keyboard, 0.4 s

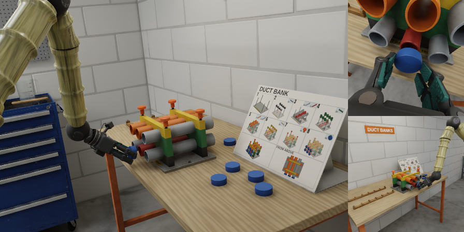R -236 472 1254, 65 65 38, 48 2 -87, 53. Base. Camera 526, -3 25 97, 99 10 0

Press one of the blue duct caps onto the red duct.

> f1 w4 e2 l2 x10
